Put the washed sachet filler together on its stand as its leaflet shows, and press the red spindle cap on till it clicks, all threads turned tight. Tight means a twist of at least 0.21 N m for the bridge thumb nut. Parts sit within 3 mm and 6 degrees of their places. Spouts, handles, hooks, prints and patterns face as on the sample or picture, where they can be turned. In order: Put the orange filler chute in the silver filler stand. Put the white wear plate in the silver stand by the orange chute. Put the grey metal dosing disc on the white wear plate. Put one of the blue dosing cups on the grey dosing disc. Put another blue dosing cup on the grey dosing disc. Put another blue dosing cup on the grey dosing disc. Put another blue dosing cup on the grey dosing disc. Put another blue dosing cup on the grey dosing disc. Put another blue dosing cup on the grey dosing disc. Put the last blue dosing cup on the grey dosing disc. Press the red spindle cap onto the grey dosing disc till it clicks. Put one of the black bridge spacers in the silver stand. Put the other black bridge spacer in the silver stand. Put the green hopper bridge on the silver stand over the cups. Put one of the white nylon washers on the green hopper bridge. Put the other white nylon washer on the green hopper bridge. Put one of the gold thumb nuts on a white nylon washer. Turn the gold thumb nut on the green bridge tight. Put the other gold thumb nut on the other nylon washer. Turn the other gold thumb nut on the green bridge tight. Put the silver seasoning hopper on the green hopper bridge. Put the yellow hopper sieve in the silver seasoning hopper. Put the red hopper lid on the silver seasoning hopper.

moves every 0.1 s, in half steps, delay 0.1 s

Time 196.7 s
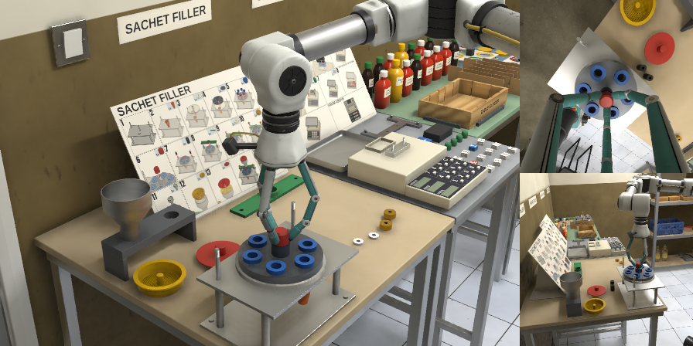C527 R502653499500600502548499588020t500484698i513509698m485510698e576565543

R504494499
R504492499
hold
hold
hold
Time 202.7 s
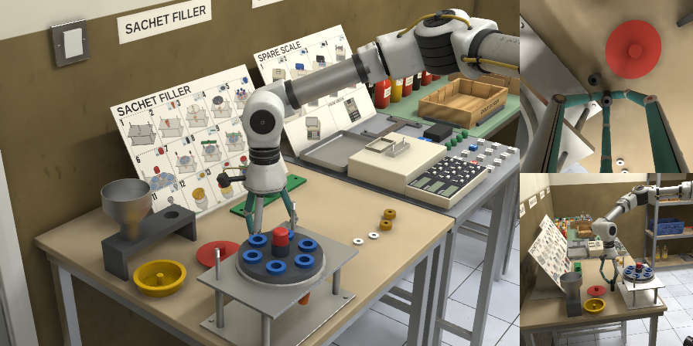C527 R498686537502600494532505595016t500487699i513508699m487507699e579581545

R500416502
R500414502
R502408502
R502396500i485490493m516493494
R499392492e508464501
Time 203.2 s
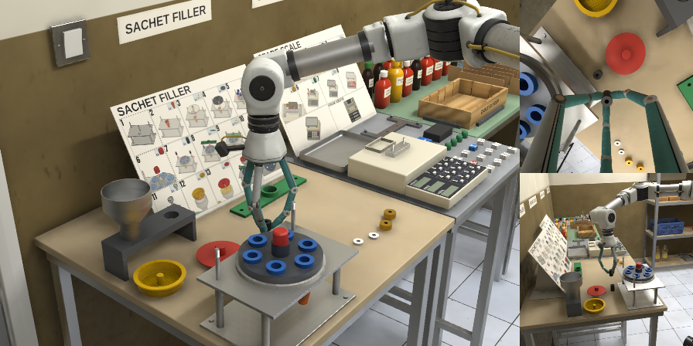C527 R497670538501600494532506595016t500487699i513508699m487507699e583575547

R494396477e500464498
R484414451e483470491
R471436420e464474482
R461452396t500510497i483491494m513492495
R453458381
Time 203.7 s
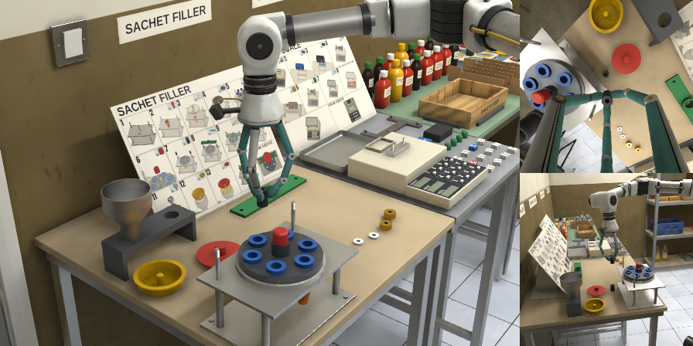C527 R495650532501600494532506595016t500487698i514507699m488508699e581568546

R454462377
R454462377
R454464377i482491493
R454464377
R456470385e434484448
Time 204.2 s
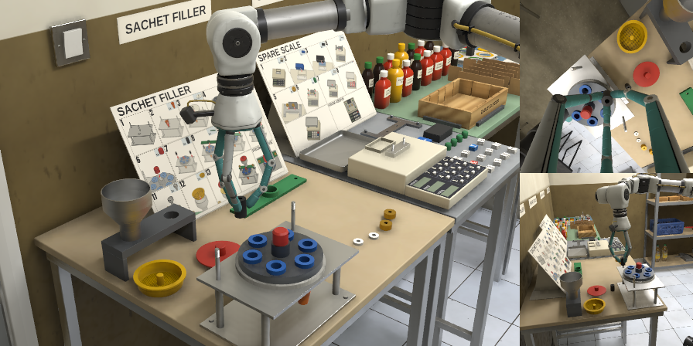C527 R484642507502600494532505595016t500487698i514507699m488508699e567564538

R462482400e447486455
R474502427
R485528455498500502500
R496536477
R499526492
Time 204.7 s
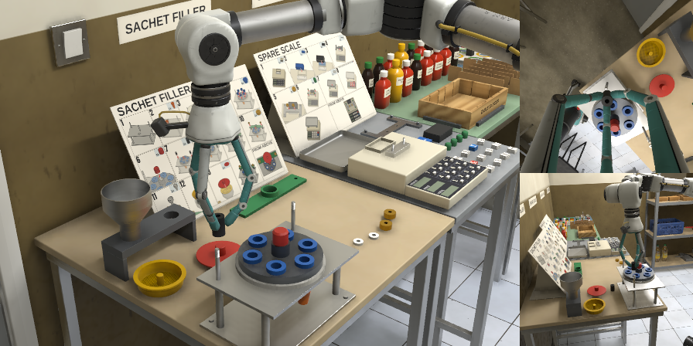C527 R476641488502600494532505595016t500487698i514507699m488508699e556561529

R501510496
hold
hold
hold
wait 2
Ri481492493m513491495
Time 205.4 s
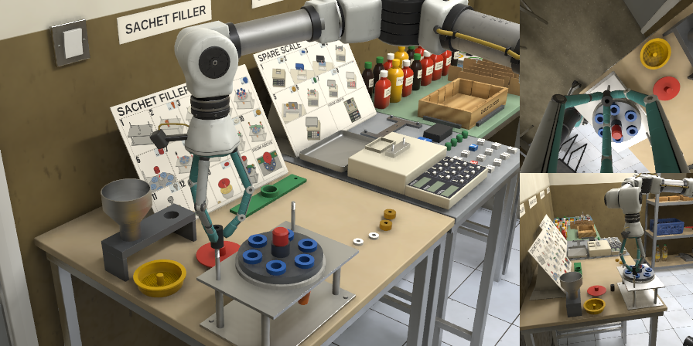C527 R476644487501600493532506595016t500487698i514507699m488508699e556563529

hold
hold
R503502496506500501500t501509497m515493494
R503506494512500504500i483490492
R503512492
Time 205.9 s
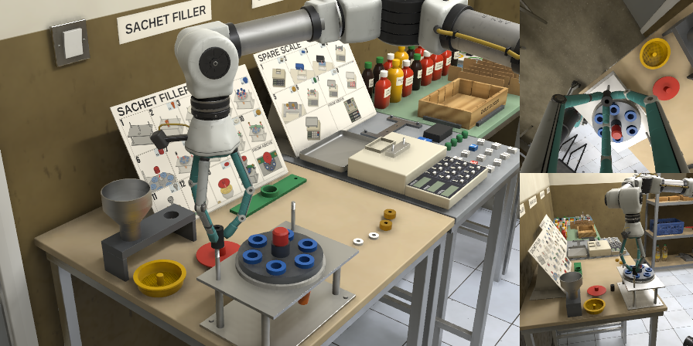C527 R476645487501600494532505595016t500487698i513508699m487507699e556563529

R503518494
R502532498
R502546498
R502554498
R503554496
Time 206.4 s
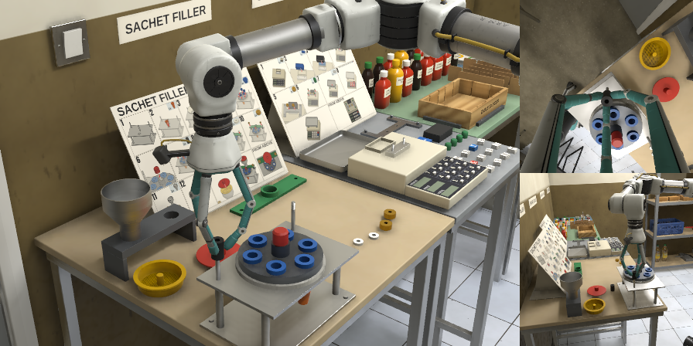C527 R476651487500600498532502595016t500487698i513507699m488507699e555565528

R503546496
R503534496
R503524496
R502518498
R502510498
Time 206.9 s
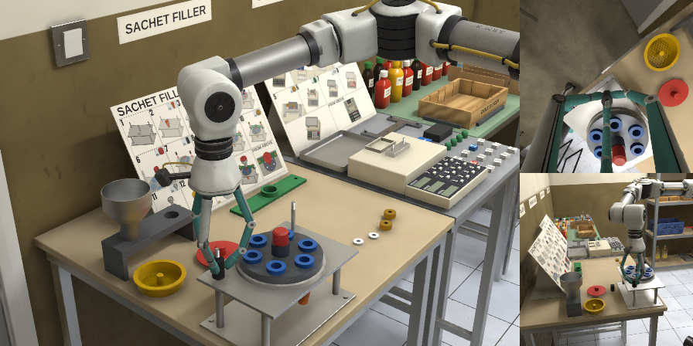C527 R476660487500600498532502595016t500487698i514507699m488508699e554569528

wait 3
Rt500507498i487493495m511495496
Rt500502500i496498499m504498499
Rt500499500i501500500m499500500
Rt500499500i501501500m499500500
Rt500498500i501501500m498501500
Rt500498500i501501500m498501500
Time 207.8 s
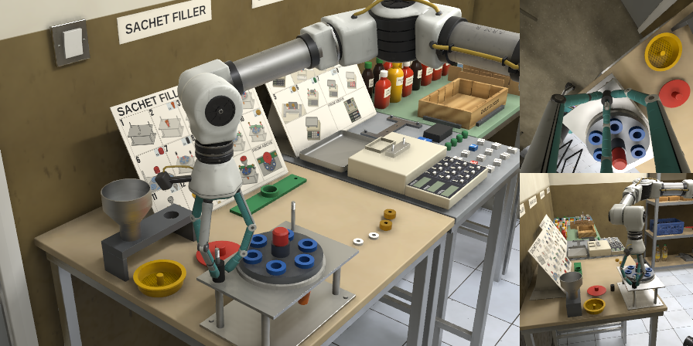C527 R476661487500600498532502595019t500485699i515508699m486508699e554570528

Rt500495500i503502500m496502500
Rt500495500m496502500
R501496496t500496500
Ri501501500
Rm499500500
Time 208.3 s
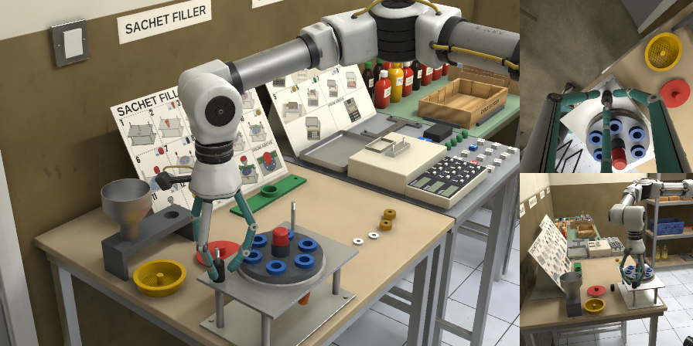C527 R476661487500600498532502595029t500479699i519510699m482511699e554570528

Rt500499500
R502494498
R502476498
R502454498
R502426498
